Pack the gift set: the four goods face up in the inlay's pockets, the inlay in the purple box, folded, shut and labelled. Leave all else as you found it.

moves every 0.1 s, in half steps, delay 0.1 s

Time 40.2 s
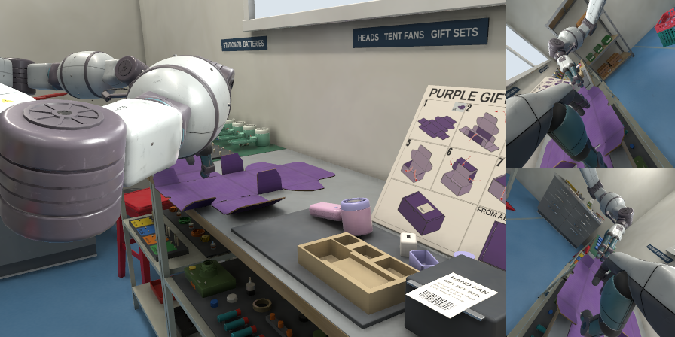C516 R465572503511596525451483585038t522518643i522598645m508555593e452532359 L436571559527596494457517589117t521513652i529371654m506379655e308521628

Rt500499501i500501501m500500501
Rt501494505i501508506m500501512
Rt503483509i503519509m498510535
Rt498476508i504522508m497544555
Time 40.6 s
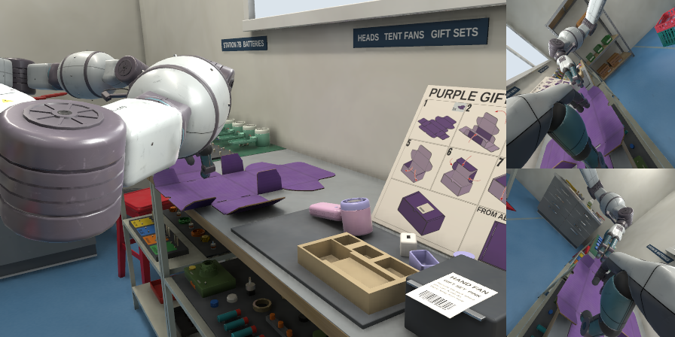C516 R465572503511596525451483585044t523515646i523604649m508554600e452532359 L436571559527596494457517588119t521514652i529370653m506370654e308521628

Rt498477504i506518504m497570548
Rt498484500i505509501m499564526
Rt501492499i504507498m501534506
Rt500496500m501514500
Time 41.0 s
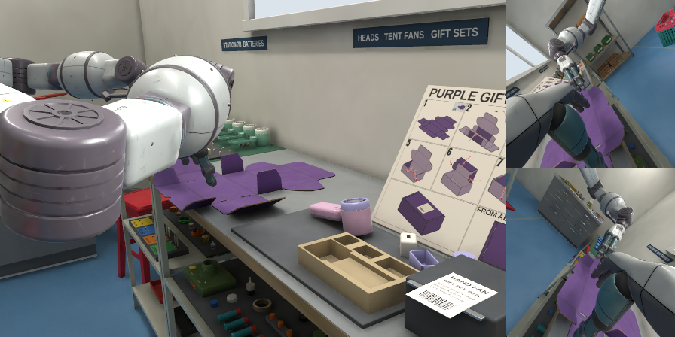C516 R465572503511596525451483585111t521490653i528626655m505616655e452532359 L436571559527596494457517588119t521514652i529370653m506370654e308521628

hold
R498502500500500496500t499507502i500501500m500498500 L500502498504500498500t500497501i500507501m500503500
R494506500505502486500t500512501i500497499m500492499 L498506494511498487500t500493501i500511501m500506500
R488508501510504473500t500514501i500494499m500489499e488492475 L495508490518498478500t500490501i500513501m500509500
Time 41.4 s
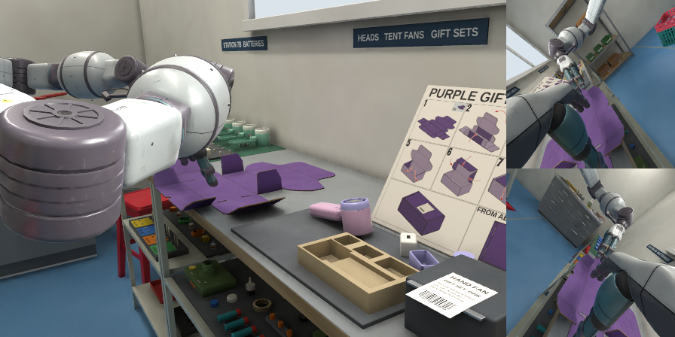C516 R465572503511596525451483585119t521487652i530625655m506629655e452532359 L436571559527596495457517589119t522514652i529372653m506370654e308521628

R484510501511504467500t500511500i500491500m500490500e485492469 L491508489522496472500t500489500i501511500m500511500
R484508501513504465500t500509500i500491500m500490500 L491508489522496470500t500490500i501510500m500511500
R486512501513504465500t500510500i500490500m500489500 L493512489522496470500t500489500i500510500m500511500
R486512501513504465500t500511500i500489500m500489500 L495514488524496472500t500489500i500511500m500511500
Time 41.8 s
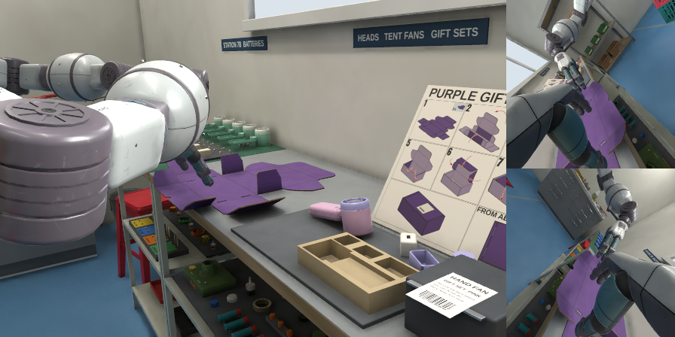C516 R463573504534588532450488586090t521504653i530614655m506614654e448531353 L435573558545589510457512590092t522499653i530389654m506384654e301521628

R488512503511504465500t500511500i500489500m500489500 L497512488524496472500t500488500i500511500m500511500
R486512503511506465500t500510500i500489500m500489500 L495512488522496472500t500489500i500511500m500511500
R486512503511506465500t500509500i500489500m500489500 L495512490522496470500t500489500i500511500m500511500
R486512503513504465500t500509500i500489500m500489500 L495512490524496470500t500489500i500511500m500511500
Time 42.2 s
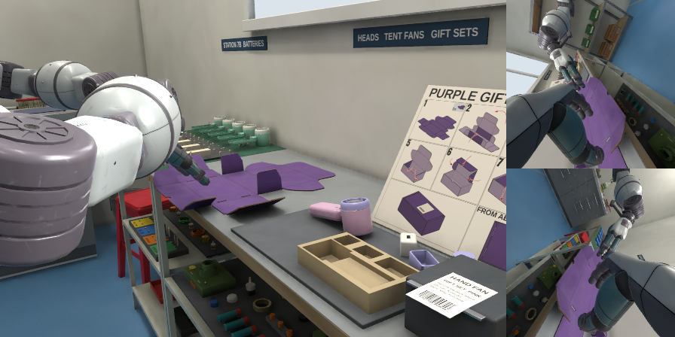C516 R462575504553577536451493587066t521515653i530602655m506602654e445534350 L435575556559578522457507590069t522487653i530401654m506396654e297524627

R488512503513504465500t500509500i500489500m500489500 L495514490524496470500t500490500i500512500m500512500
R488514503513504465500t500509500i500489500m500489500 L497512490524496470500t500491500i500506500m500512500
R488514503511504465500t500509500i500494500m500495500 L497514490524496470500t500491500i500504500m500510500e479550484
R490512503509504469500t500503500i500495500m500495500 L497512490520498474500t500492500i500503500m500504500e483546483
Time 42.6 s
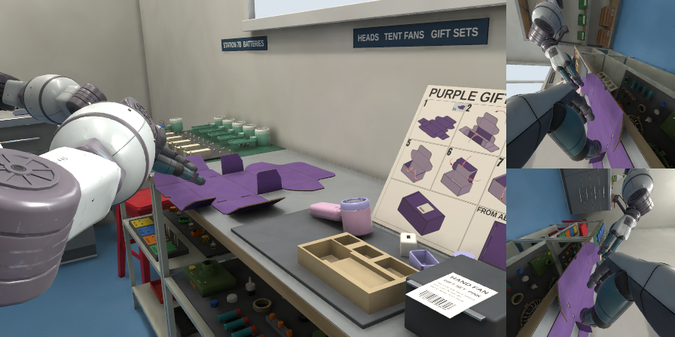C516 R460577505572557540453498588039t521527653i530587655m506587655e438546348 L435577554574557536455502589040t522474653i530414654m506412654e292535624

R496506500506504481500t500503500 L498506494513498483500t500497500m500503500
R498502500503502492500t500502499i500497499 Lt500497500
Rt500500499i500499500 Li500502500m500502500
Rt500501500i500499500 Lt500501500i500499500m500501500
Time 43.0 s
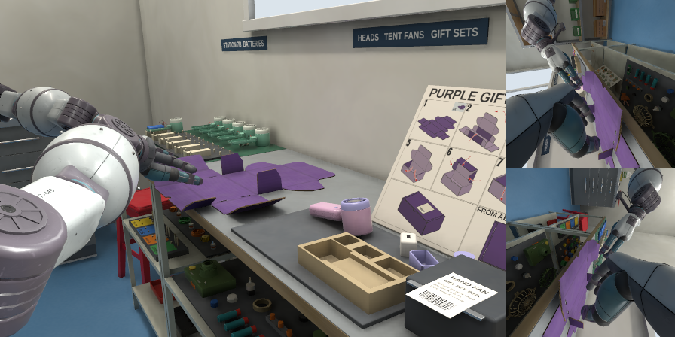C516 R459578505579547541454500589031t521532653i530583654m506583654e435551347 L434577554579547541454500589031t522469653i530417654m506417654e290539623

Rt500506499i500496499m500498499 Lt500499500i500499500m500499500
Rt501511498i500493498m500496499 Li500499500m500499500
Rt500500501i500501500m500501500
Rt500496501m500502501
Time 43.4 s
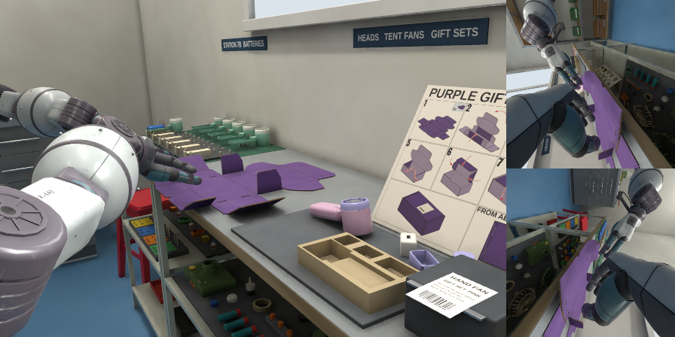C516 R459578505579547540454500589024t522536652i530579653m506582654e435551347 L434577554579547541454500589031t522468653i530416654m506416654e290539623

hold
Rt500498500
hold
hold
R515504489505498514500t500497500i500503500m500502500 L498504518486502503500t500503500i500497500m500497500
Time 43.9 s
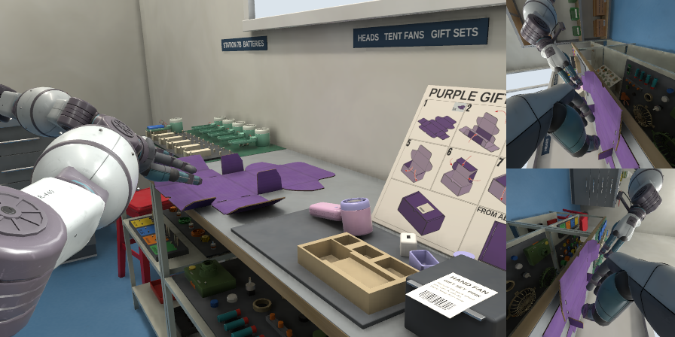C516 R459578505579547540454500589030t522533653i530583654m506584655e435551347 L434577554578547541454500589031t522467653i530416654m506416654e290539623

R530506475510498527500t500495500i500505500m500505500 L497508538472502506500t500505500i500495500m500495500
R540508469515496535500 L496510548462502507500m500496500
R534514471515496537500 L496514543460504507500
R526526478517496535500 L497522532462506507500t500501500
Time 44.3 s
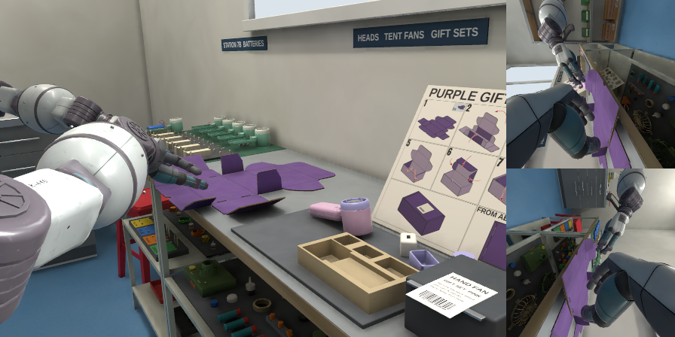C516 R464579501569556546454485587039t521528653i530587654m506588655e434541340 L434579560577557530455515588040t522472653i530412654m506412654e284531624

R519534488517496533500 L500532522464506505500
R508536499514494529500 L505534508468504503500
R501526510512496523500 L508528495472504502500
R490508523507496515500 L512510479484504503500
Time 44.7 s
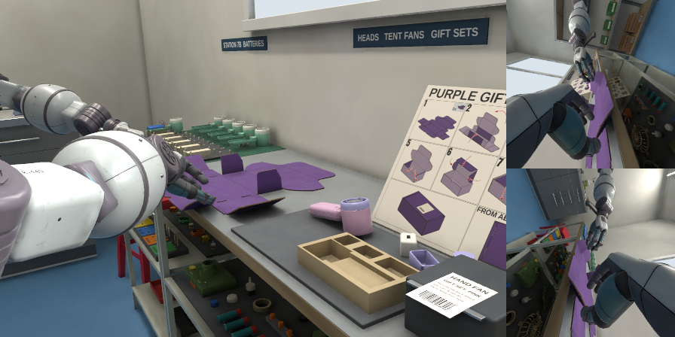C516 R466585499556564553456468584040t521528653i530588654m506588655e434537338 L434585563575564515457532584040t522472653i530412654m506412654e283527625

R483492532501498508500 L517492468492502505500
R481478538499496506500 L521478462497502506500
R479476538497496508500 L521476462495504506500
R481480540499496510500 L523480462493504507500
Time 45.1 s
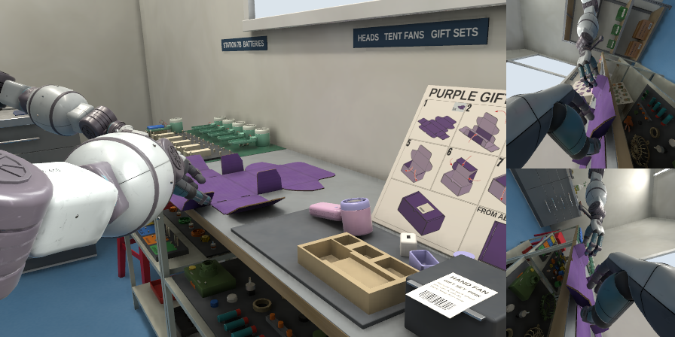C516 R463585505549567556457462582041t521527653i530588654m506588655e437538342 L437585557574567508457538582041t522473653i530412654m506412654e289527626

R479488540501496512500 L523490462490504505500t500499500
R486496527 L516496475492502503500
Lt500498500
Rt500502500
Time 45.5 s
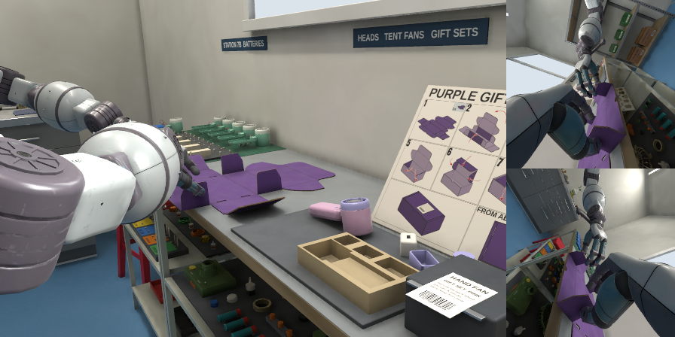C516 R460582512543570557458460581041t521527653i530588654m506588655e442539348 L441582550571570502458540581042t521474653i530412654m506412654e296527627

hold
hold
Lt500497499
Rt500503500
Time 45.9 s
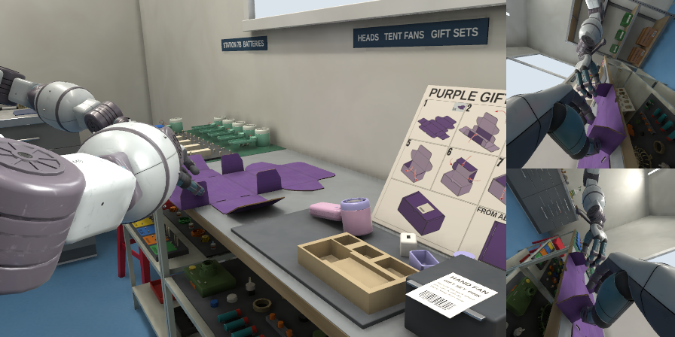C516 R459582512543570557458459581041t521527653i530588654m506588655e442539348 L441582550571570502458541581041t521473653i530412654m506412654e296527627

hold
Lt500498500
hold
L500500498
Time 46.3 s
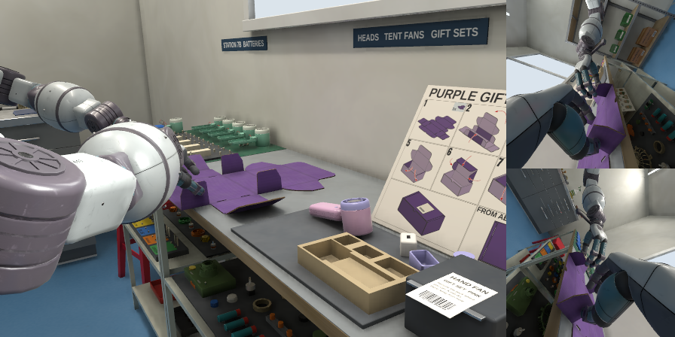C516 R459582512543570557458459581040t521528654i530588654m506588655e442539348 L441582550571570502458541581040t521472653i530412654m506412654e296527627

Rt501502499
hold
L500500500
R498504504502500502500 L502504498498502500500t501499500
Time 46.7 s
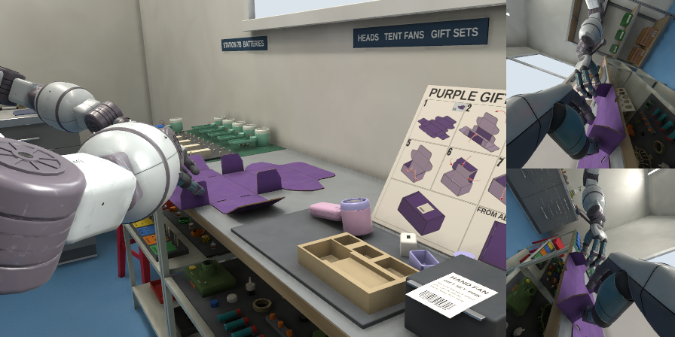C516 R459582512543570557458459581040t521528653i530588654m506588655e442539348 L441582550571570502458541581040t521472653i530412654m506412654e296527627

R493514515507498509500 L507514489490504499500
R490526523509496515500t500501500 L513524485484504499500
R494534521509496515500 L511536487482504501500
R499536510505496512500 L507536493486504503500
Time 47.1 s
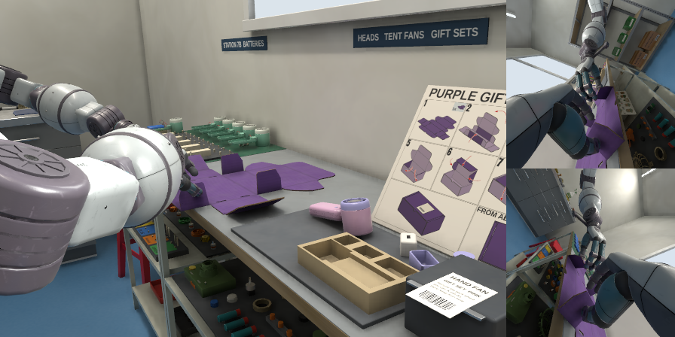C516 R458585516538570561459453578039t521529653i530588654m506588655e443540351 L442585547572570496460546579040t521471653i530412654m506412654e300527627

R500524502502498506500t501499501 L504524498
R500508500500500500500 L502508498500500500500
R496498502495502490500t503495501e484532497 L500498496510498497500t503503501
R498490502493506483500t504494501e476546498 L500488496518496497500t504504501
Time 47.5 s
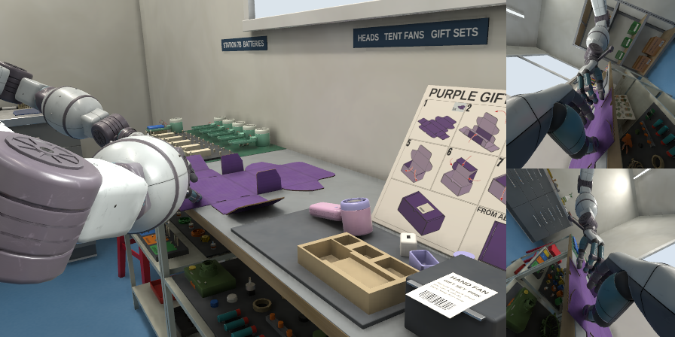C516 R457588516535570563460450577036t519532652i530588654m506588655e444539351 L442588547571570492460549578037t519469653i530412654m506412654e302526627

R496484498490508477500t504494501e472552496 L498482498526492496500t504504501e468558483
R497486490488508471500 L490486505532492493500e466560481
R499494484487508465500 L487492507535492491500t502503500e466556481
R500504478487508463500 L481504512537494491500t501502500
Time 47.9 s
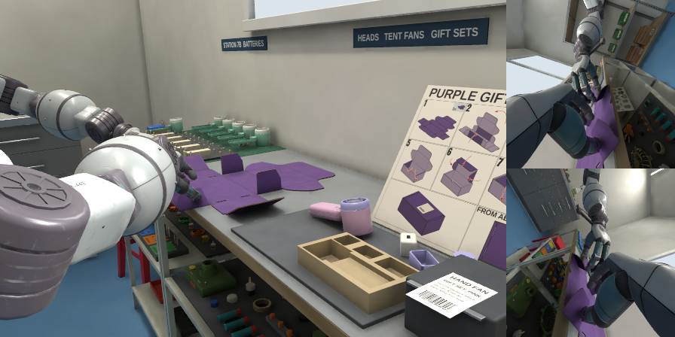C516 R457586516547568556457462582041t523526654i530588654m506588655e440548351 L442586547573568506458537583041t523472654i530412654m506412654e297536624

R500510476487506463500t500499500 L481510514539494491500t500501500
R500512474485506463500t499501500 L479514516539494491500t498499500
R500514474485506463500t498502500 L479512516539494491500
R502514474485506463500 L477514516539494491500t498498500
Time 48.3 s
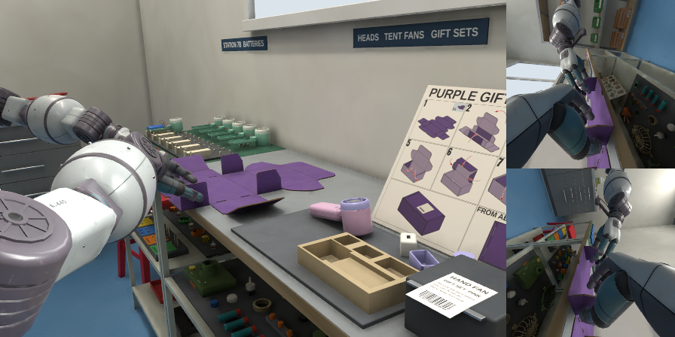C516 R458587511566559547453482587042t523526654i530588654m506588655e435553349 L438587551577559526457517589042t523474654i530412654m506412654e291543621

R500514478487504467500 L479512514533496491500
R499510486492504479500 L489508507520496494500
R500502494497502492500
hold
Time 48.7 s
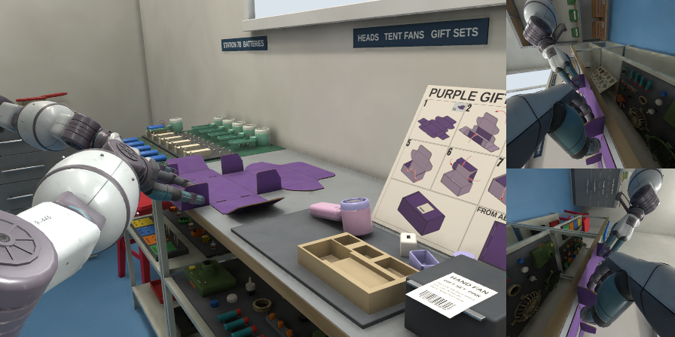C516 R459589506579547541454500589040t522528654i530588654m506588655e431557348 L434589554579547540455501589040t521472654i530412654m506412654e287547619

R502500500
hold
hold
hold
hold
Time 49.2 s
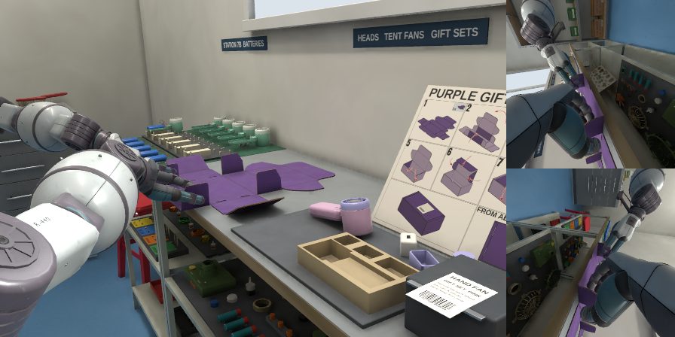C516 R459589506579547540454500589040t522528654i530588654m506588655e431557348 L435589554579547541454500589040t521472654i530412654m506412654e288548619

hold
Rt500505499i500497500m500496499 Lt500496500i500503500m500504500
Rt500506499i500496500m500494499 Lt500494500i500504500m500505500
Rt500506500i500496500m500495500 Li500504500m500505500
Ri500496500m500496500 Lt500495500i500504500m500505500
Rt500503500i500496500m500496500 Lt500495500i500504500m500505500
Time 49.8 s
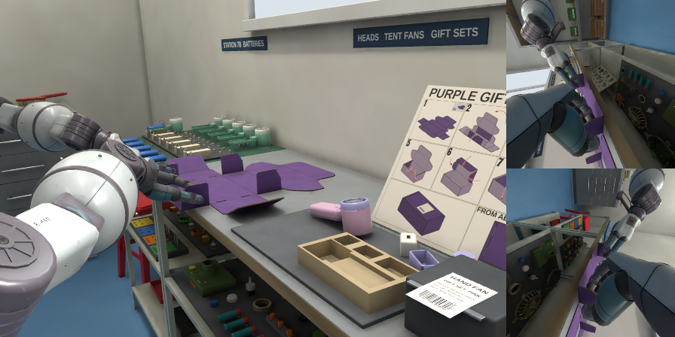C516 R459589506579547540454500589029t522534653i530583654m506583654e431557348 L435589554579547541454500589029t522466654i530416654m506417654e288548619

Rt500504500i500496500m500495500 Li500504500m500505500
Rt500505500i500496500m500496500 Lt500495500i500504500m500505500
Ri500496500m500496500 Lt500495500i500504500m500505500
Rt499504500i500496500m500495500 Lt500495500i500504500m500505500
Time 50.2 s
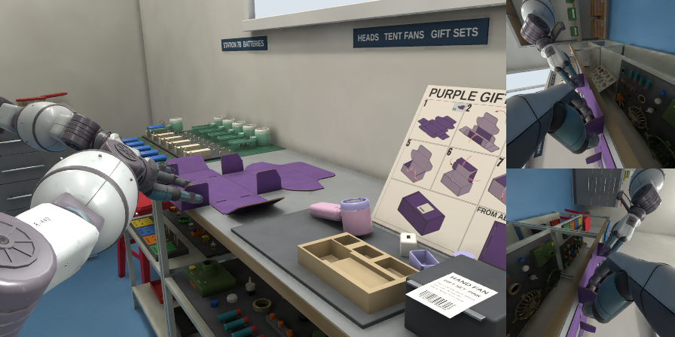C516 R459589506579547540454500589020t522538653i530579654m506578654e431557348 L435589554579547541454500589018t522461654i530421654m506424655e288548619

Rt499505500i500496500 Lt500495500i500505500m500505500
Rt500505500i500496500m500495500 Lt500495500i500505500m500505500
Rt500505500i500496500m500495500 Lt500495500i500505500m500505500
Rt500505500i500495500m500495500 Lt499495500i500505500m500505500
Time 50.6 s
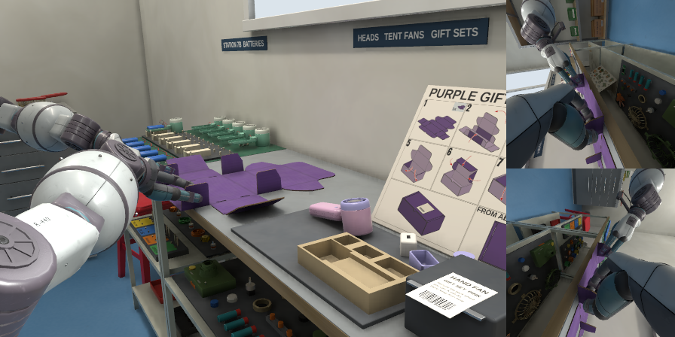C516 R459589506579547540454500589009t522544653i530574654m506572654e431557348 L435589554579547541454500589006t522455654i530427655m506430655e288548619

Rt500505500i500495500m500495500 Lt499495500i500505500m500505500
Rt500505500i500495500m500495500 Lt500495500i500505500m500505500
Rt500505500i500495500m500495500 Lt500500499i500505500m500500499
Rt500500499i500495500m500500499 Lt500496499i500501500m500502499
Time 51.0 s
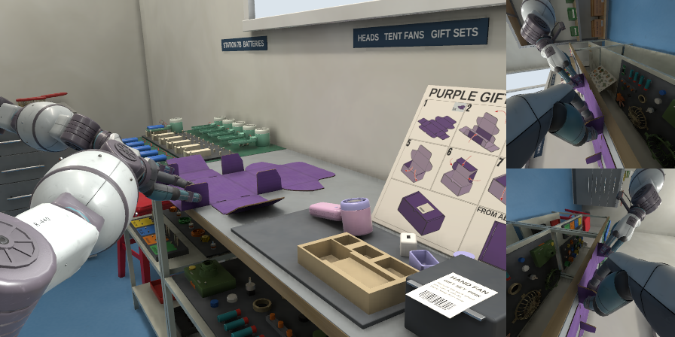C516 R459589506579547540454500589001t521547654i530569655m506567655e431557348 L435589554579547541454500589000t521453654i530431655m506433656e288548619

Rt501512496i500494498m500497498 Lt501484495i500507497m500505497
Rt503524490i499488494m500493496 Lt503472490i499513494m500509496
Rt504533485i499482490m501490495 Lt504466485i499519491m501512494
Rt504532486i499482491m501490495
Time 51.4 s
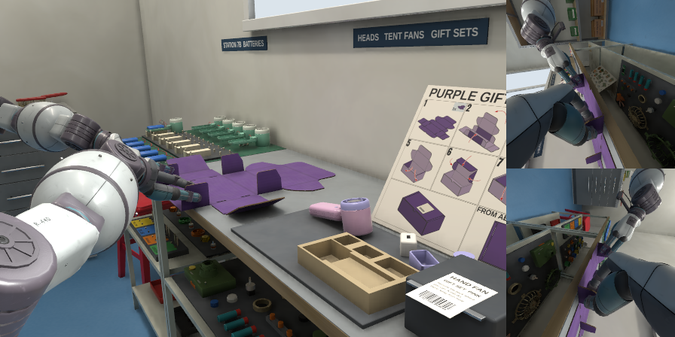C516 R459589506579547540454500589000t521549653i529567654m506567654e431557348 L435589554579547541454500589000t521450654i530433654m505433655e288548619

Rt504530487
hold
hold
R506492505493500513500 L506494501493500515500
R511486509486500527500 L512488505486500527500
